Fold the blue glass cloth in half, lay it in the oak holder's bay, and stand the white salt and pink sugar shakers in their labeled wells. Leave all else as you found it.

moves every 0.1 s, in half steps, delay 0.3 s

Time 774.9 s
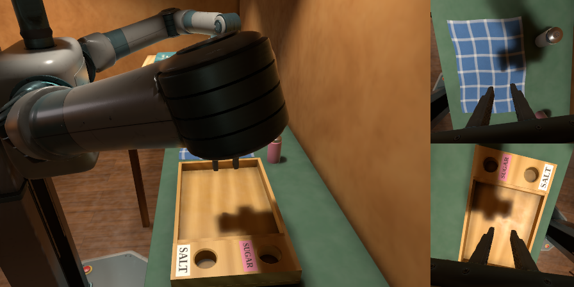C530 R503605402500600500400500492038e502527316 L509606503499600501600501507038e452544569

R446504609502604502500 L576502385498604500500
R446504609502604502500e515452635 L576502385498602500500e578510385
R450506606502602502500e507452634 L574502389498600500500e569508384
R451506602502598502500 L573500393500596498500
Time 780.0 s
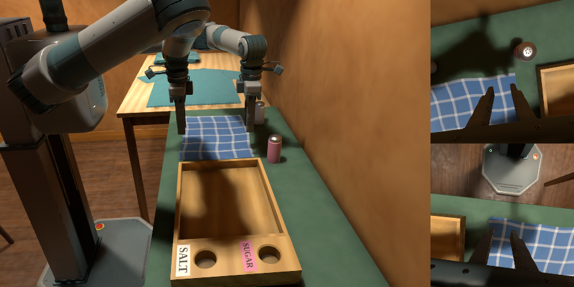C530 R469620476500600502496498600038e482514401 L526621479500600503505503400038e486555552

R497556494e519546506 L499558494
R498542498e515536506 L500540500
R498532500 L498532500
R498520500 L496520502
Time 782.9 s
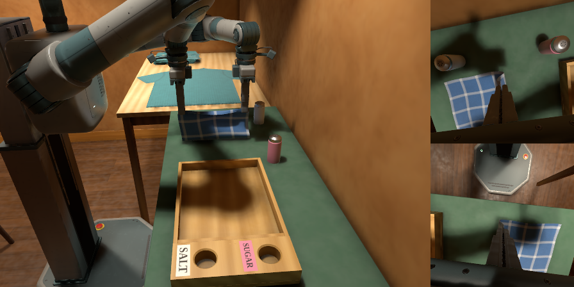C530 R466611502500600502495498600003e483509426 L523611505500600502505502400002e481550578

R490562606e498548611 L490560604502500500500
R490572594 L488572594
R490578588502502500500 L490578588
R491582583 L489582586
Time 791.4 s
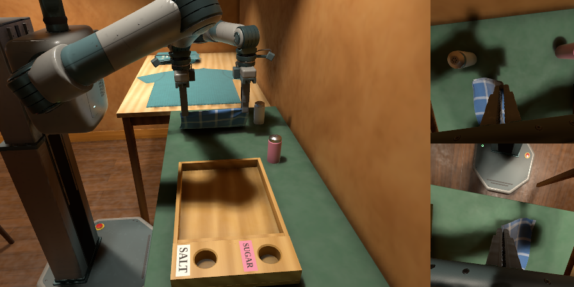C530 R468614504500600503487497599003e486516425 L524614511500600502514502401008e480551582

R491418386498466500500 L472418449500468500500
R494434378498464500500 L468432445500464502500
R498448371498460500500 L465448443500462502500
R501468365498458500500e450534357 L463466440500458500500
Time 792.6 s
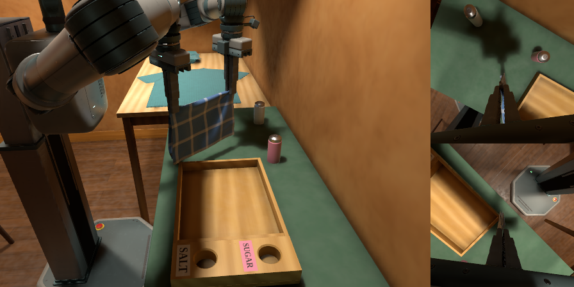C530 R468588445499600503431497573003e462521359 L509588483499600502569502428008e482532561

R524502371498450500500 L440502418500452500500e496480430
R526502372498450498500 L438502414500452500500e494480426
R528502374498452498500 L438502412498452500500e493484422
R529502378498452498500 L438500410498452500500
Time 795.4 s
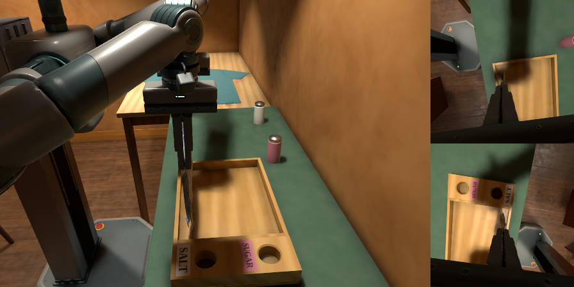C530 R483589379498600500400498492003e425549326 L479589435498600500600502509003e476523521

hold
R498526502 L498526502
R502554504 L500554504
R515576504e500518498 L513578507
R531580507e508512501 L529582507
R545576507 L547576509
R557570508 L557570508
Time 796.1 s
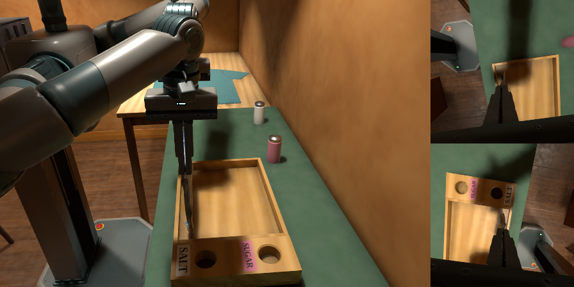C530 R483594379498600500400498492003e424550326 L479594436498600500600502509003e477525521

R563564507 L563564509e512546497
R565562507 L565564509e509542495
R565562507 L565562509e509544491
R565562509 L565562509
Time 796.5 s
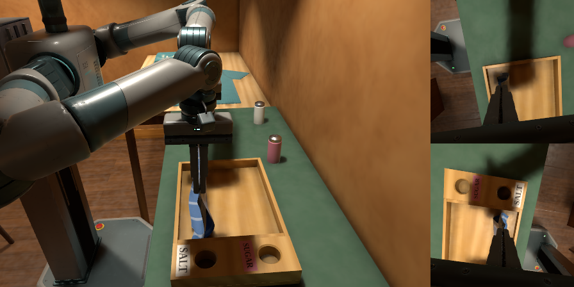C530 R491607380497600500400497492003e427551327 L486607436498600500600502509003e480533521

R567562509 L567562509
R567560509 L567562509
R567562507 L567562509
R565560507 L565560509
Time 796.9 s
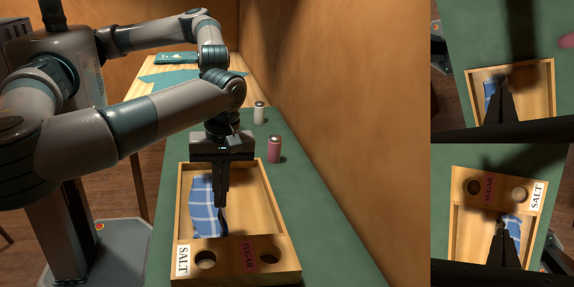C530 R502618381497600500400497492003e435552330 L498618437498600500600502508003e482540521

R561558507 L561558507
R557554508 L557554508
R549546507 L549546507
R539536506 L539538506
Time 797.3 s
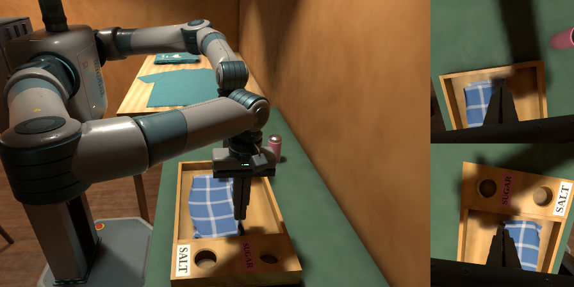C530 R514628382497600500400497492003e444554334 L509628438497600500600503508003e482549519

R525522503 L525522505
L511512505
Le497498492
hold
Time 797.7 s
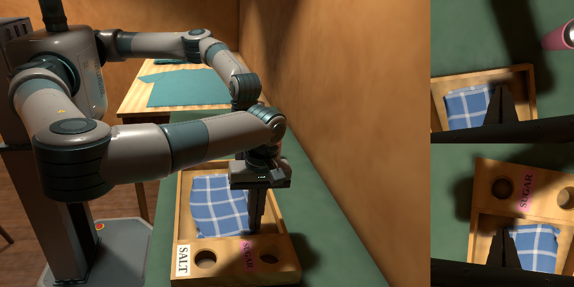C530 R522636383497600500400497492003e451557339 L517636439498600500600502508003e482556516

hold
hold
hold
R498502500500500498529 L498500502500500500529
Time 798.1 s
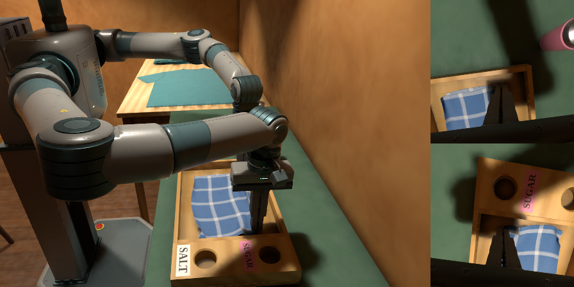C530 R523636383498600500400498492003e452557339 L518637439498600500600502508003e482556515

hold
R498500502
hold
hold
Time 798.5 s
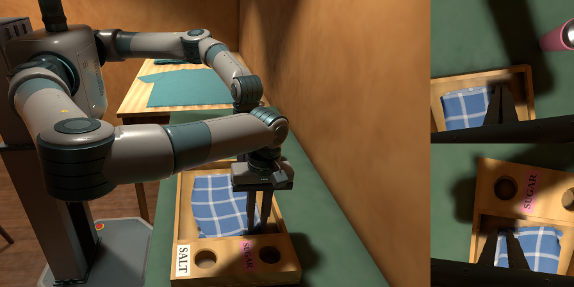C530 R523637383498600500400498492032e452557339 L518637439498600500600502509003e482556515

hold
hold
hold
R504486502 L504486502
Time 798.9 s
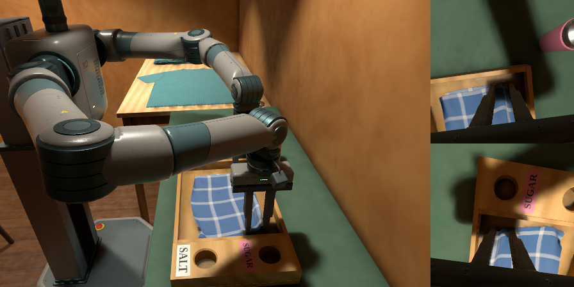C530 R523637383498600500400498491032e451558339 L518637439498600500600502509032e482556515

R519468504 L519468504
R525438505e524472519 L523438504
R519404504 L517404504
R507380511 L503380510
R501368526498496498500 L493368523
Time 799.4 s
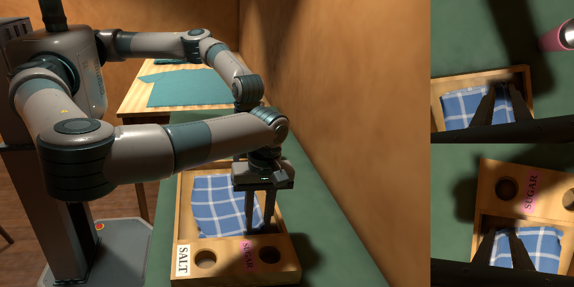C530 R524635383498600500400498492032e452557340 L519635439498600500600502509032e482556515

R500386554498490498500 L479386549e502428552
R504422588498482496500 L467416582
R507458618497476494500e552470551 L456450610
R509482634497472494500e561478560 L450474626
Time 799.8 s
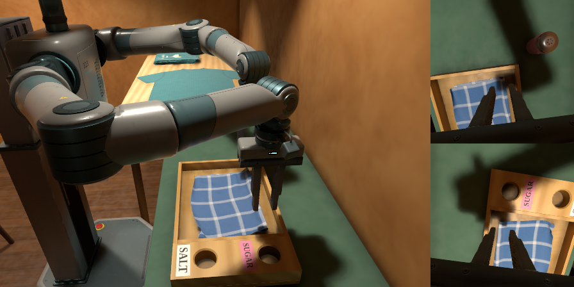C530 R527619384499600500400499491032e454550341 L521619440498600500600502509032e481547516

R508492640497472492500 L446486633
R506496640497472492500 L444490633
R506500640497472492500 L444492633e491486638
R506502642495472492500 L444494633e483486637
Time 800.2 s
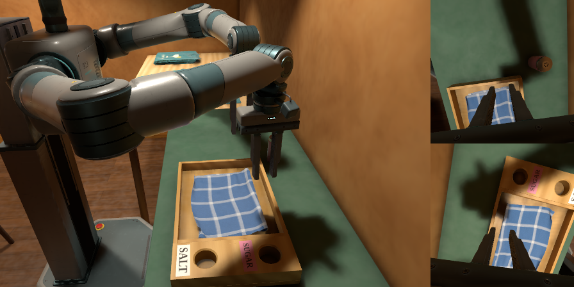C530 R528609401501600499402501479032e461545348 L516608455499600500600501509032e483537534

R508502642495472492500 L445496635
R508500642495470492500 L445496635
R508500642495470494500e562488602 L445494635
R506498642495470494500 L444494633
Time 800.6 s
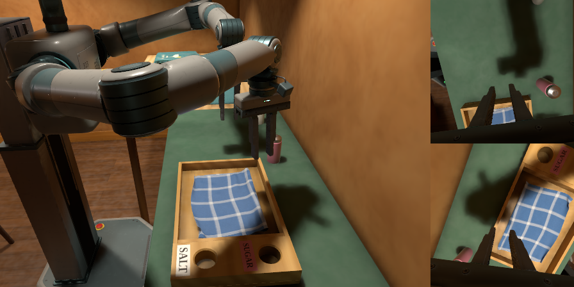C530 R530609423506600497407504464032e471543360 L508606477499600500600501509032e482534558

R506498642495472492500 L444494633e450496626
R506498642495472492500 L444496633
R508500642495472492500 L444496633
R508500640495472492500 L444494633
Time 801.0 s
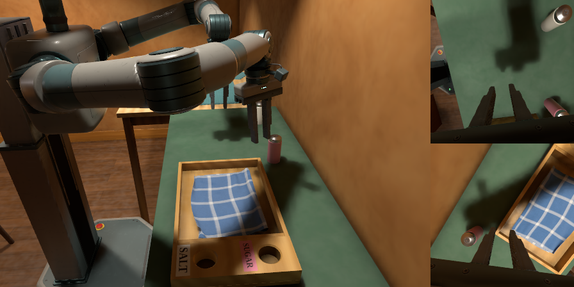C530 R531610446510599495414506449032e482541376 L499606498499600499600501509032e477533580

R508500640495472492500 L444494633
R508500640493472493500 L444494633e414512616
R506500640493472495500 L444494631e408512611
R506500640493472495500 L444494631
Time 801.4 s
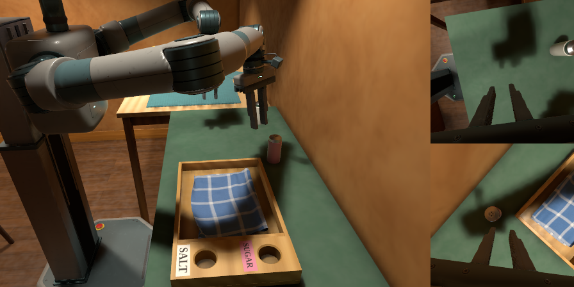C530 R533610469514599494424507436032e489539395 L491605520499600499600501508032e467533601

R505500638493472493500 L446494629
R507500638493472493500 L446492629
R507500638493472493500 L448492627
R507500638491472493500 L448492625e382528582
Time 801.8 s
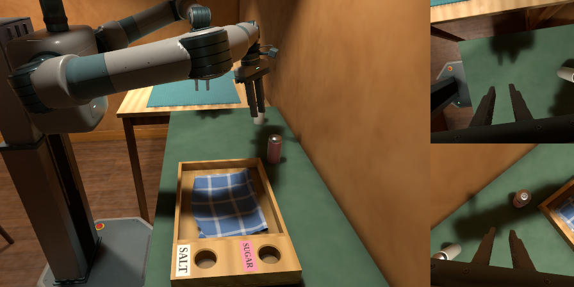C530 R535610492518598492435506424032e494539417 L482604542499600499600501509032e452535621

R507500636491472493500 L452494612e391524567
R507500634491472493500 L458494591
R507498620493474495500 L471496564
R507498598495480494500 L484496534
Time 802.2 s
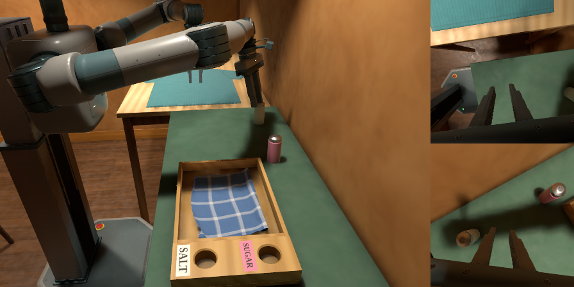C530 R536610515522597491448504415032e493540441 L474603563499600499600502508032e433540636

R503498566498486496500
R502498536500492496500 L496498500
hold
hold
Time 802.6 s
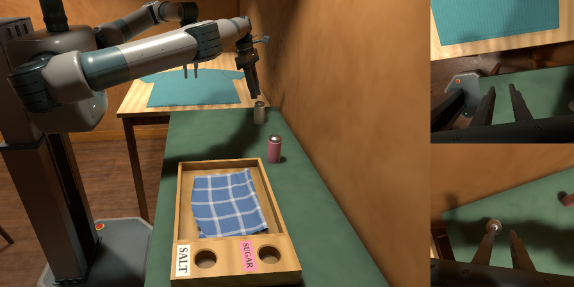C530 R538610536526596489461500408032e488542464 L469603576498600499600502508032e420543643

L498498498
hold
hold
hold
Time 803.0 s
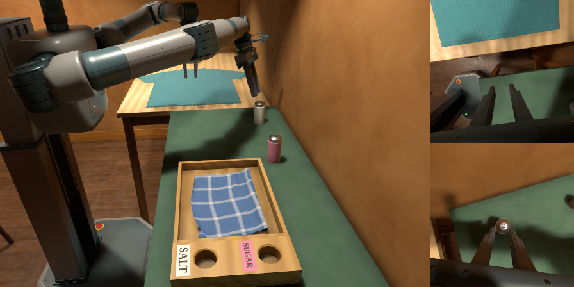C530 R538610541527596490464500407032e486543469 L469603576498600500600502508032e420543644

R497498494 L500498496
L499496494
R497498494
hold
L498498496
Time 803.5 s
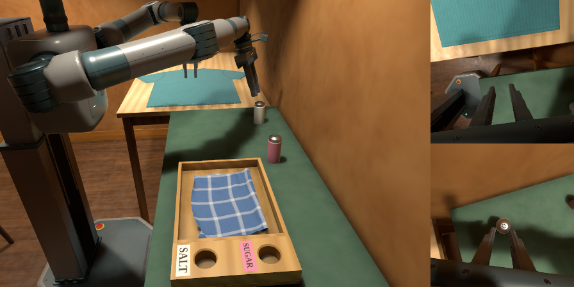C530 R538611541528596490464500407032e486543469 L469603576498600500600502509032e419543644

R498498496
hold
R498498496500500500540
R498498496500500500540
R498498498500500500540
R498498498500500500512
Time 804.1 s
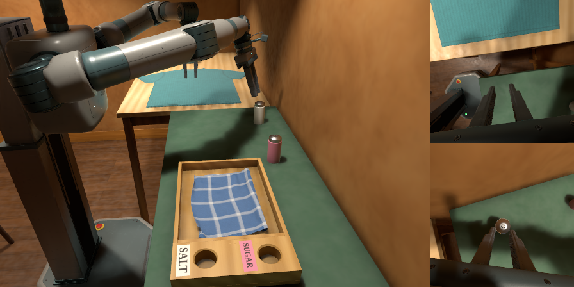C530 R538611540528596490464500407032e486543468 L469603576498600500600502509032e420542643

R500502498
R507526493
R517556488
R523578485
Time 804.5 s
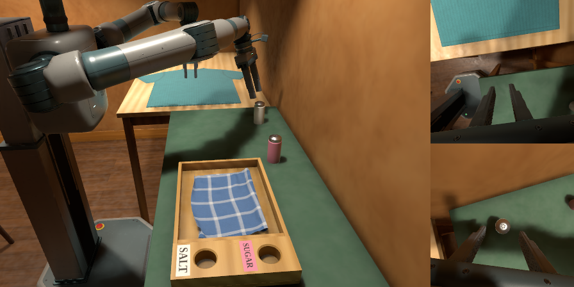C530 R538611540528596490464500407076e486543468 L469603576498600500600502509032e420542643

R526586485
R523578485
R517562490
R509538491
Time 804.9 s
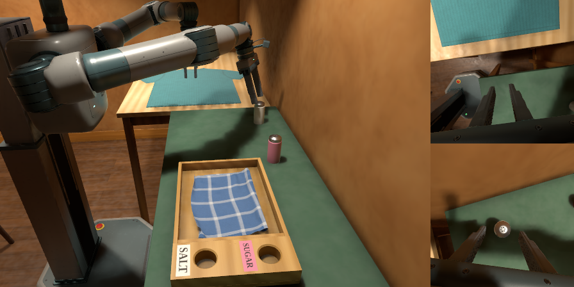C530 R540618539527596490464500407076e487548468 L469603576498600500600502509032e420542643

R504520496
hold
hold
hold
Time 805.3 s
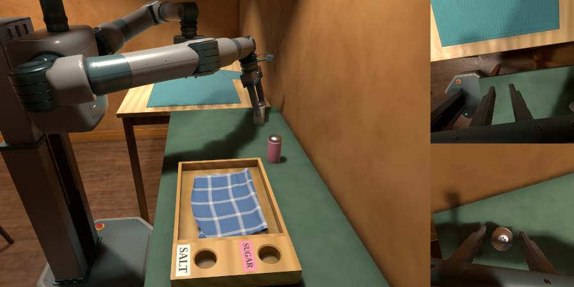C530 R544629538527596489464500407076e488555469 L469603576498600500600502509032e420542643

R498498498500500500460
R498496498500500500460
R496496496500500500460
R496496496500500500460
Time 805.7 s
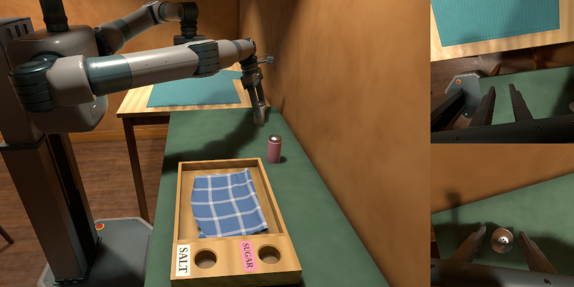C530 R544630538527596490464500407076e488555469 L469603576498600500600502509032e420542643

R498492496500500500490
R498466496500500500490
R498434496500500500490
R494402487
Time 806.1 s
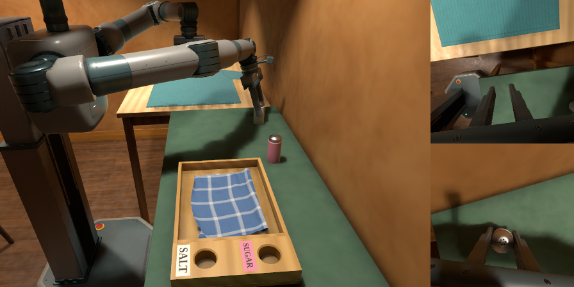C530 R544630538527596489464500407043e488555469 L469603576498600500600502509032e420542643

R491390471
R481406436500502500500
R473436404
R466466377500504500500
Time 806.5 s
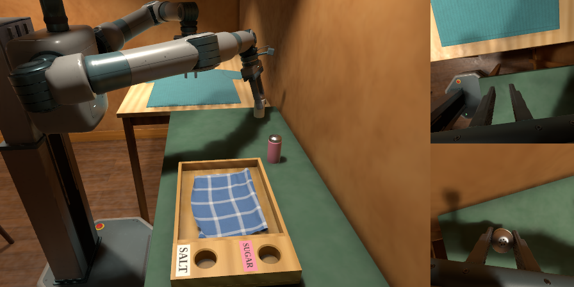C530 R544620537527596489464500407043e488551468 L469603576498600500600502509032e420542643

R465486365e524466358
R460496360500504502500e518476357
R460498360
R458500360498504502500
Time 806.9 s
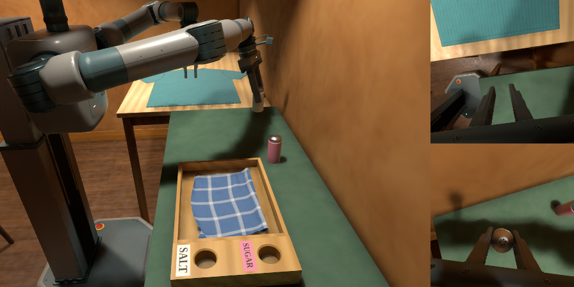C530 R540610522528595489463501407043e491541452 L469603576498600500600502509032e420542643

R460500360498504502500
R460502360
R462502359500504502500
R460502360500504502500
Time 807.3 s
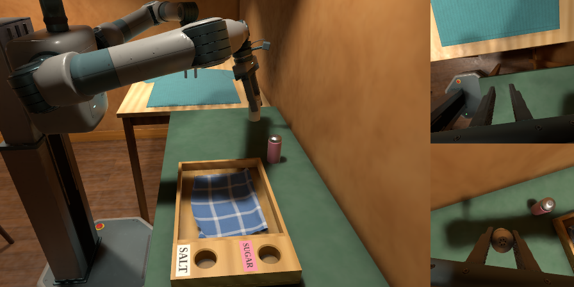C530 R534610500528595489462501408043e494537428 L469603576498600500600502509032e420543643

R460500360
R460500360498504502500e463498371
R462500359e455498372
R462502359498504502500e450502375
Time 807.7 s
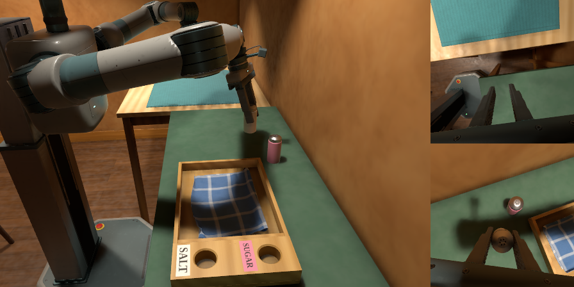C530 R528610477528595489460501408043e491536405 L469603576498600500600502509032e420543643

R460502360500504502500e442510374
R460502360500504500500e436514378
R460500360500504500500e428514381
R460500362e423518386
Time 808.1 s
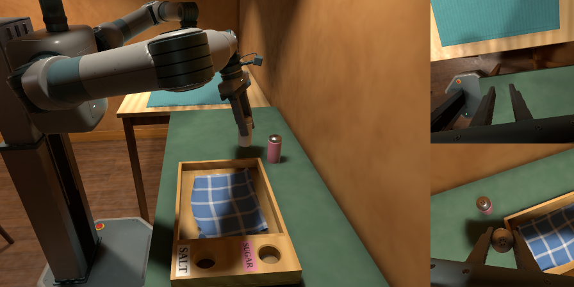C530 R522610455527596488458500409043e484535384 L469603576498600500600502509032e420543644

R462500361498504502500e417520389
R462500361e409524391
R462500361500504500500e400524395
R460500362500504500500
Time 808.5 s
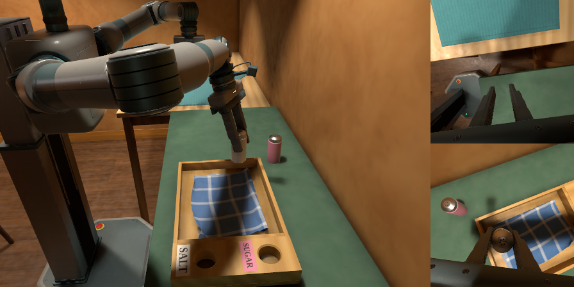C530 R516611432527595488457501410043e472537363 L469603575498600500600502509032e420543644

R461500364500504500500
R461500364498504500500
R461500364498504500500
R463500363498504500500
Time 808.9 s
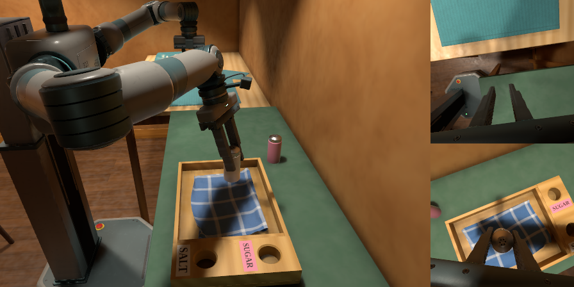C530 R510611410527596488455501411043e456541345 L469603575498600500600502509032e420543644

R463500363500504500500
R463500363500504500500
R461500364498504500500
R461500366498504500500
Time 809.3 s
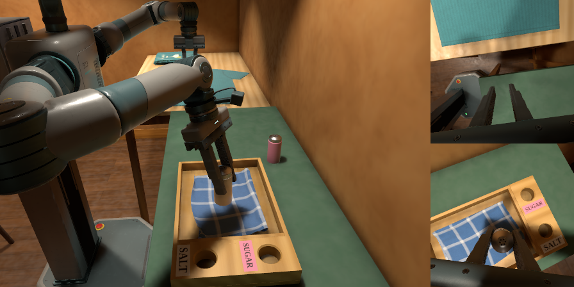C530 R504612388526596487453501412043e436548331 L469602575498600500600502509032e420543644

R464504373498504500500
R471518401
R480530434
R488526467
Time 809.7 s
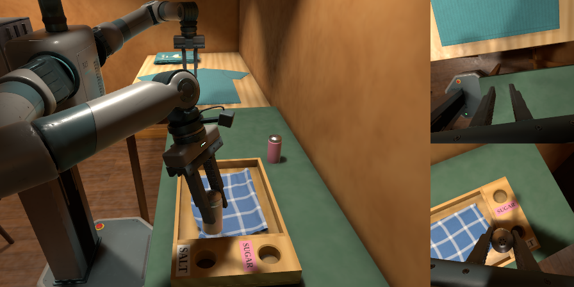C530 R498612365526596486452501412043e417556323 L469602575498600500600502509032e420543643

R492516487
hold
hold
hold
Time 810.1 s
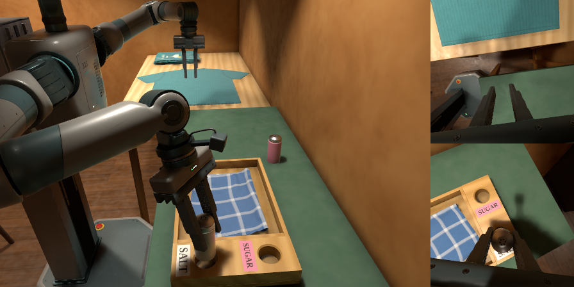C530 R495616354526596486451500413043e406560320 L469602575498600500600502509032e420543643

R498496500
R498504502
R498516504
R499530506
R496538504
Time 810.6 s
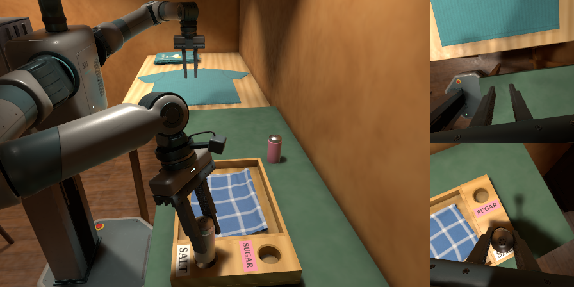C530 R495617354526596486451500413043e405560320 L469602575498600500600502509032e420543643

R498540502
R498538502
R498530502
R496518500
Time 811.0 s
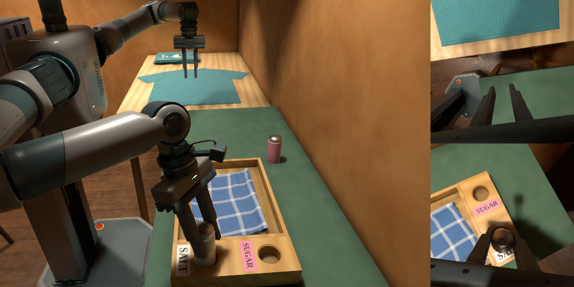C530 R495622355525596486451500413043e405561320 L469602575498600500600502509032e420543643

hold
hold
hold
R498498502
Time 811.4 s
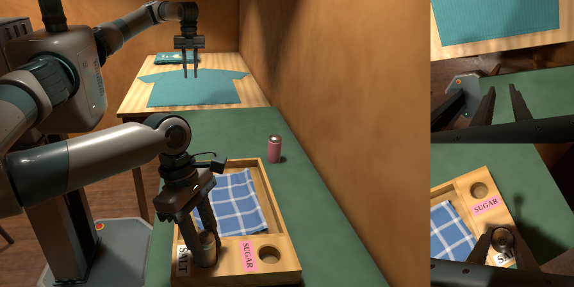C530 R495627355526596486451500413043e405561320 L469602575498600500600502509032e420543643

R498498502500500500533
hold
hold
R498498500
R498494500
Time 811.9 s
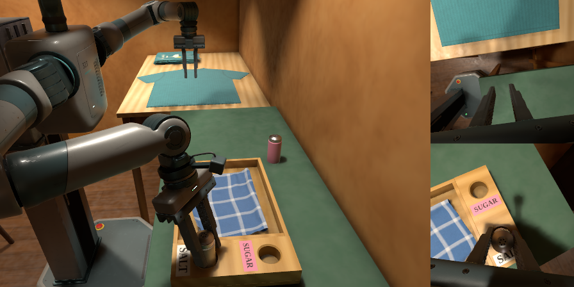C530 R495627355526596486451500413047e405561320 L469602575498600500600502509032e420543643

R498468500
R498436500
R500402504
R504388514
